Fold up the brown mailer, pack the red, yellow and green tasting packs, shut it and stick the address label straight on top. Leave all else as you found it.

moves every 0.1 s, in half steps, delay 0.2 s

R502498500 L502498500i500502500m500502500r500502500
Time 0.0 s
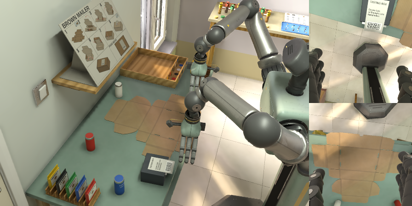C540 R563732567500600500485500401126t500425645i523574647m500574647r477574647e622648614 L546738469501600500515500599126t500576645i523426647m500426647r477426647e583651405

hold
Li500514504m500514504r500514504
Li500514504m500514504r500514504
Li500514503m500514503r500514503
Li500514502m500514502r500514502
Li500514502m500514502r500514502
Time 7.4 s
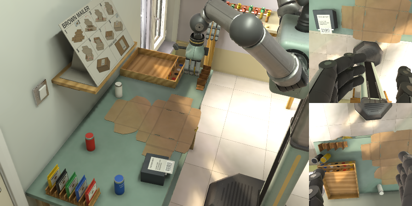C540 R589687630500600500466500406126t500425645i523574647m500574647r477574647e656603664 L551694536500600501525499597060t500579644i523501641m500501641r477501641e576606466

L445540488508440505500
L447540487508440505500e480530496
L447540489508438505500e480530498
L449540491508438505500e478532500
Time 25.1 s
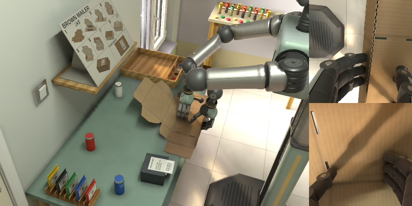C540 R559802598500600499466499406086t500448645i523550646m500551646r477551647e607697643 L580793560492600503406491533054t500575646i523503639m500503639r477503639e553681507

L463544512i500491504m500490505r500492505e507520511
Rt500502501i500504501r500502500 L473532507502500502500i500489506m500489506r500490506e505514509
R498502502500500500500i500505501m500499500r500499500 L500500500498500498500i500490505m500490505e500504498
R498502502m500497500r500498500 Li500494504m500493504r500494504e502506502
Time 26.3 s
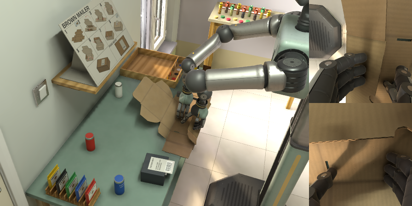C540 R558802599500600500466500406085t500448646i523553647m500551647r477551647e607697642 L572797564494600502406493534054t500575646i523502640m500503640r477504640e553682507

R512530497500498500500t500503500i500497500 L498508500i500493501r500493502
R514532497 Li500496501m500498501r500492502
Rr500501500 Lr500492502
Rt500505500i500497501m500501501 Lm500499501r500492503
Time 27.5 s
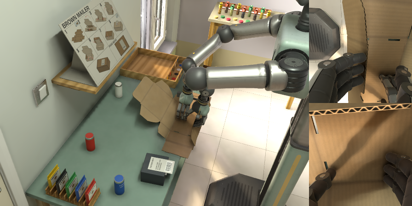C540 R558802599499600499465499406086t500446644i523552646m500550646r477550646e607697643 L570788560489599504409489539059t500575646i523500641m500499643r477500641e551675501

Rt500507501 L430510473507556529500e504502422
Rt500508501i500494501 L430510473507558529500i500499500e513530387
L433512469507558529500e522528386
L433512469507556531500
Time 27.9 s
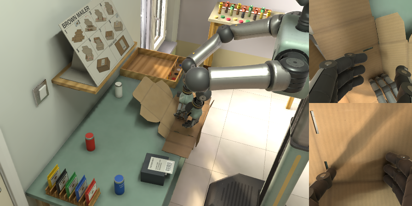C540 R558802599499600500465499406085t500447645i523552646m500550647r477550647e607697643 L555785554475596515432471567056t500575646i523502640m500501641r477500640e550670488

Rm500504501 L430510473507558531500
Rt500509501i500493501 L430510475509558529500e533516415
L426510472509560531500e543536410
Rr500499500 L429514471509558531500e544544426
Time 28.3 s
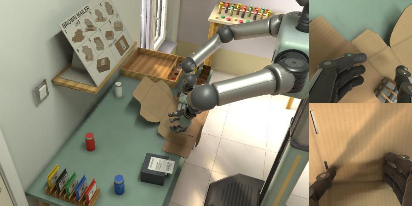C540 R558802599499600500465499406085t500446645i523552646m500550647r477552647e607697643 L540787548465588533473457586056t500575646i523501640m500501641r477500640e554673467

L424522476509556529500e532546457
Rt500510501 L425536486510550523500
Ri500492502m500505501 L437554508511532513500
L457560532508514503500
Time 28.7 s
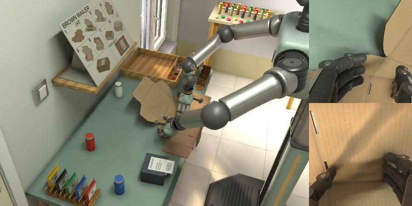C540 R558802599499600500465499406085t500446645i523552646m500550647r477551647e607697643 L524790543465577554521451584056t500575646i523501640m500501641r477500640e562681452

L489538549504504498500
Rt500511500 L517508552500498500500
Ri500491501m500506500 L531478529489490505500
L537460508479484508500
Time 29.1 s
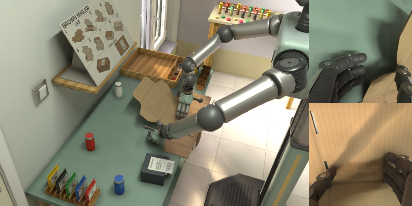C540 R558802599499600499465499406085t500447645i523552647m500550647r477551647e608697643 L514801548471572563536447577056t500575646i523501640m500501641r477500640e561690461

Rt500511501 L542460504475482510500
L545468511475482508500r500502499
Ri500490501 L548476521475482508500r500504499
Rt500512501m500506500 L547484531479484508500r500505498
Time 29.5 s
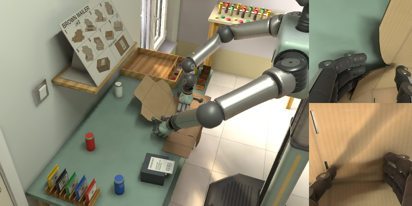C540 R558802599499600499465499406085t500447645i523552647m500550647r477551647e608697643 L522794551461577550530459586056t500575646i523501640m500501641r477499641e559686460

Ri500489501 L546492543487490505500r500506497
Ri500489500 L541500552494494501500
L526512559r500504497
Ri500488500 L514516556r500501498
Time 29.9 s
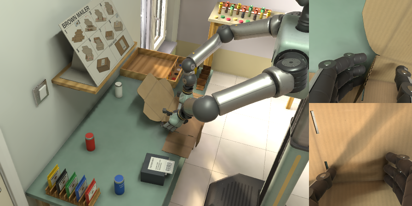C540 R558802599499600499465499406085t500447645i523552647m500550647r477551647e607697643 L531790557452581535523473594056t500575646i523501640m500501641r477502640e556686468

Rm500506500r500499500 L506510537r500499500
Rt500513501 L503500506r500496502
Rm500506500 L506480477r500493504
Ri500491501 L513460453r500492505
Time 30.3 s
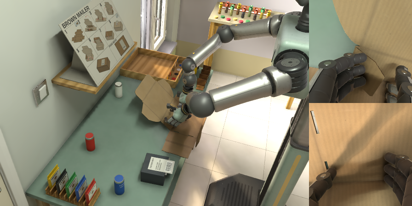C540 R558802599499600500465499406085t500447645i523550646m500550646r477551647e607697643 L535793567452581533521475594056t500575646i523501640m500501641r477504638e555690479

Rr500498500 L516446437r500494504
L516444439r500500501
L510466465r500504498
Ri500491502r500498500 Lr500505497
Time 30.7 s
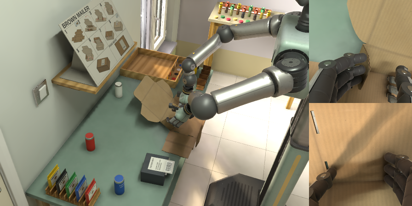C540 R558802599499600500466499406085t500447645i523550646m500550646r477551647e607697643 L538785558452581533521474594056t500575646i523501640m500501641r477496643e556685469

hold
Ri500492502m500506500
L500500500r500501499
Lt500498501i500496502m500496501r500497501
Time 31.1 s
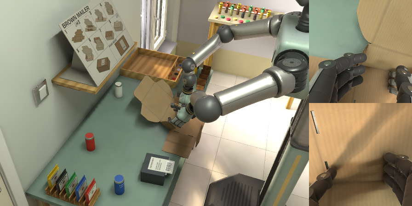C540 R558802599499600500466499406086t500447645i523550646m500551646r477550646e607697643 L539780554452581533521474594056t500575646i523501640m500501641r477500641e557682463

Rm500501500 L498502498503490488500t500481502i500453506m500453506r500454506
Rm500496500 L496504498511472471500t500477499i500452506m500452506r500453506e497496506
Ri500493502m500495500 L494506495516460459500t500486499i500461504m500461504r500461504
Rt500513501 L496506496519458456500t500497497i500474499m500475499r500475499
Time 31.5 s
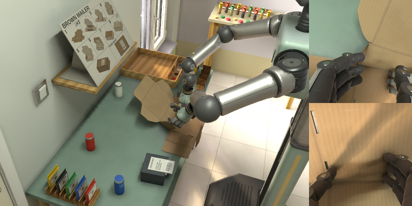C540 R558802599499600500466499406091t500447645i523549646m500556646r477550646e607697643 L539780554453582533518473594062t500571647i523491644m500491644r477490644e557682463

Rm500497500 L497506494517458453500t500506498i500482499m500482499r500482499
L494506495517458453500t500510499i500485499m500485499r500485499
Ri500494503m500497501r500500501 L494506495517458455500
L496506496519458456500
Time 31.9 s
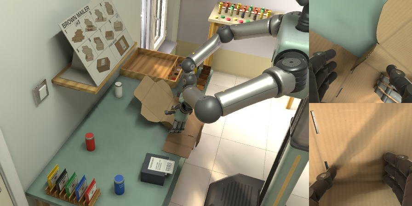C540 R558802599499600500466499406087t500447645i523549646m500552646r477550646e607697643 L538782552472591532478462590094t500558646i523446647m500446647r477446647e558682462

L496506496516464461500
Ri500495502m500498500 L496506496513470467500t500500499
Rr500501500 L498506498511474471500t500499500
L496504498511476475500
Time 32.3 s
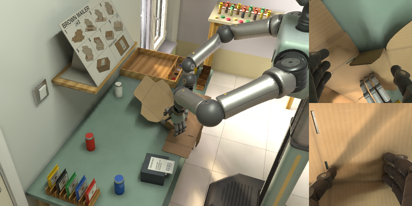C540 R558802599499600499466499406086t500447645i523549647m500551647r477550647e607697643 L538784551491592538441465572110t500565645i523437647m500438647r477438647e559684459

Ri500496501m500500499 L496506498511476475500
Rm500501500 L498506498511476475500
Rt500512501 L498506498509476475500
L498506498508476477500
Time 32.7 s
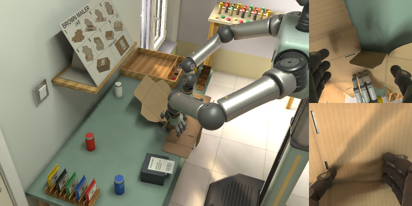C540 R558802599499600499466499406084t500447645i523549647m500549647r477550647e607697643 L537785551502590544421474556109t500564645i523437647m500438647r477438647e561686458

Ri500496502r500501500 L498508500511476475500
Ri500497502 L498508500513476475500
L498508500511476475500
L498508500511476475500
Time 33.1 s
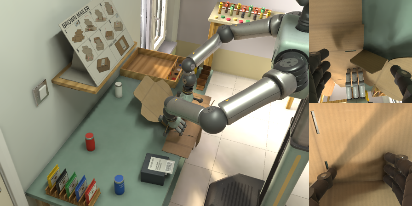C540 R558802599499600500466499406085t500447645i523550647m500550647r477550647e607697643 L537786550510585552409487539109t500564645i523437647m500438647r477438647e563689456

Rm500501500r500501500 L500510502513478475500
Rt500511501 L500512504513476475500
L501520512512478479500
Ri500497501 L504530522514480483500
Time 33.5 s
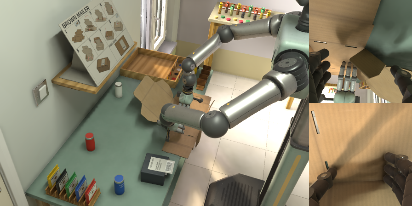C540 R558802599499600500466499406085t500448645i523550647m500550647r477550647e607697643 L537788551516578561402503521109t500564645i523437647m500438647r477438647e565693455

Ri500498501 L507536535513484487500
L506540541513488491500
Rt500510501 L510532543511492495500
Rr500502500 L514520542508494499500e502522522
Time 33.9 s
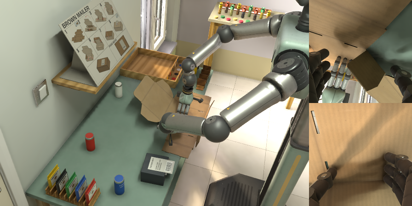C540 R558802599499600500466499406085t500448645i523550646m500550647r477550647e607697643 L537794555516569571402516507109t500564645i523437647m500438647r477438647e567701457

Ri500498502 L516512540508496503500
L518508536508498505500
Ri500499502 L524508525505504509500
L527506509505510515500
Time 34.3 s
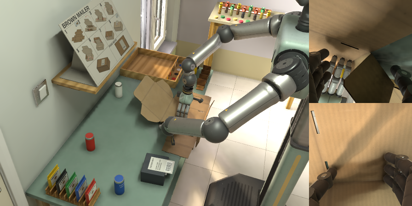C540 R558802599499600500466499406085t500448645i523550646m500550646r477550647e607697643 L540799564514563576402517504109t500564645i523437647m500438647r477438647e569707462

Rt500509501 L526508503504510517500
L516516502501506512500
L508518501499504508500
Lt500498500
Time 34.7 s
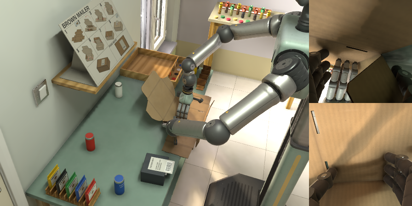C540 R558802599499600500466499406085t500448645i523550646m500550646r477551647e607697643 L544800567512561578401508508111t500566645i523437647m500438647r477438647e570709461

Ri500500502r500499500
Li500501501
Li500502501
Rt500505501i500504502m500505501r500502500 L510518499i500506501m500503500r500503500
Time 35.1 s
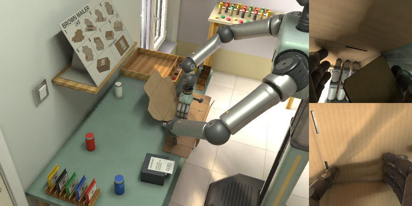C540 R558802599499600500466499406085t500447645i523549647m500551647r477552647e607697643 L544800567512561578401507510110t500565645i523436646m500438647r477438647e570709462

Rt500500501i500509501m500509500r500506500 L512518497501502508500i500509501m500507500r500507500
Rt500495501i500514501m500514500r500509500 L512516497501504510500t500500501i500512501m500510500r500510500
Rt500489501i500521500m500516499r500511500 L513518495501504510500i500515501m500511500r500511500
Rt500484500i500528498r500511500 L513518495501504510500i500515501m500511500r500511500
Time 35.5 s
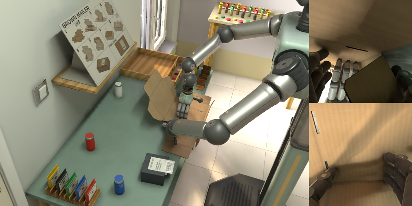C540 R558802599499600499466499406088t500447645i523549647m500553647r477553647e607697643 L545800567513560579401507510107t500565644i523437646m500440647r477440647e570709461

Rt500481498i500534495m500508499r500509500 L511518493501506510500i500515502m500511500r500511500
R525510492504500500500t500485499i500534493m500506500r500509500 L509518493i500516502m500510500r500510500
R545468492t500489500i500512497m500505500r500506500 L509520493499504512500i500516502m500505500r500505500
R557428492t500494501i500497502r500504500e513468548 L509520491499504514500t500497500i500515501m500504500r500504500
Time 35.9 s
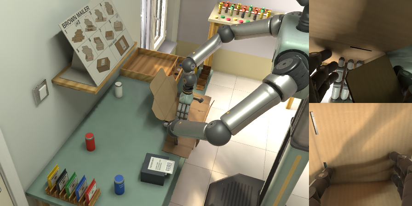C540 R558802598499600498466498406112t500439647i523569647m500569646r477567647e607697642 L546800567513559580401506512097t500568644i523443645m500454647r477454647e571709461

R554406487498502502500t500495499i500492504r500502500e498434542 L511522491501504514500i500515501
R555416493498488500500t500496499i500493503e491420533 L511522491501506514500t500488501i500504502
R554436507500466498500t500496498i500496501e502434536 L511524491501506514500t500479502i500508502m500506499r500506499
R548458521500448498500e514458538 L511526489501504514500t500471501i500511501m500511498r500511498
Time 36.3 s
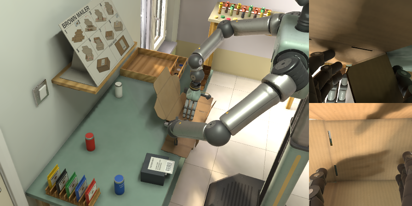C540 R568790595499600500466500406126t500429647i523578646m500574646r477574647e608690650 L547799567514558580401504515089t500567645i523449645m500460647r477460647e571709460

R541480530500440500500e519472534 L513528489500504516500t500474500i500513501
R537492536500436500500 L513530489t500476497i500519500m500513498r500513498
R533498535500436500500 L509530489t500481497i500520500m500511499r500511499
R531500535500434500500 L507530489497502512500t500484497i500522500m500511499r500511499
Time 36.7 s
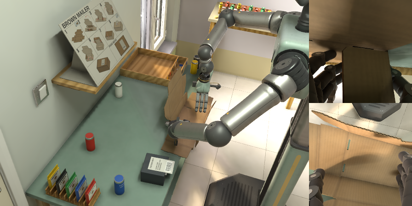C540 R579780599499600500500500400126t500425645i523574647m500574646r477574647e611679658 L548799567515556582402500517058t500545646i523450645m500469645r477469645e571709459

R531500535502436500500 Lt500490498i500520500m500505500r500505500
R531498533502438500500 Lt500494499i500518501m500500501r500500501
R531498533500436500500 Lt500498500i500517501m500497502r500497502
R535498534500434498500 Lt500499500i500515501m500496502r500496502
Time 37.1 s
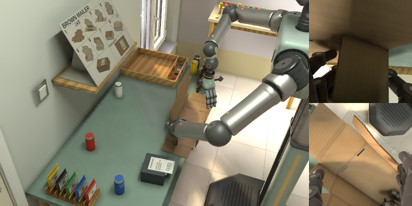C540 R586780606499600500547500412126t500425645i523574647m500574646r477574647e617676665 L548799567515556581402500518041t500540645i523451645m500481644r477481644e571709459

R537500534502436500500 Lt500501500i500514501m500496501r500496501
R541502534502436500500 Li500513501
R547504535502436500500 Lt500501500i500512501m500498500r500498500
R561508534504436502500 Lm500498500r500498500
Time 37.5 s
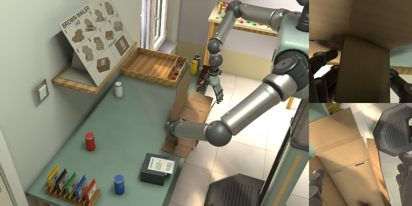C540 R594780614499600500583501445126t500425645i523574647m500574646r477574647e623673671 L548799567515556581402500518048t500543645i523453645m500477646r477477646e571709459

R577510532504436504500 Li500511501
R585512533504436504500 Lt500499500
R587514533504436504500 Lt500499500
R585526531505440507500e595526536
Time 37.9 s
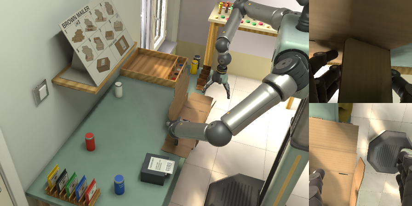C540 R607781621497600501599503490126t500425645i523574647m500574646r477574647e634672679 L549799567515556581402500518054t500546645i523453645m500474646r477474646e571709459

R580540524507446509500e603540531 Lt500499500
R556558508507464513500e581548514
R525576488507484515500e549564497
R499568472507496511500e508570485
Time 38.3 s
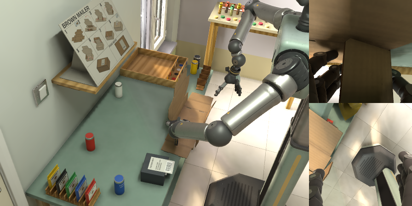C540 R626787628491600503594507534126t500425645i523574647m500574646r477574647e654677687 L549799567515556581402500518055t500547645i523453645m500474646r477474646e571709459

R478542456503500506500e462554474
R474520459
R486508478
hold
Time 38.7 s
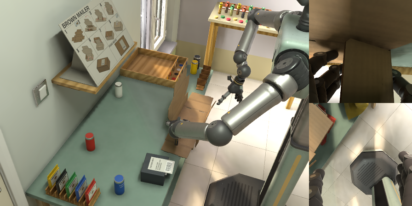C540 R627800623483598506590513541126t500425645i523574647m500574646r477574647e656690684 L549799567515556581402500518055t500547645i523453645m500474646r477474646e571709459

hold
R498496500
R478486504500504498500
R455478506500508498500
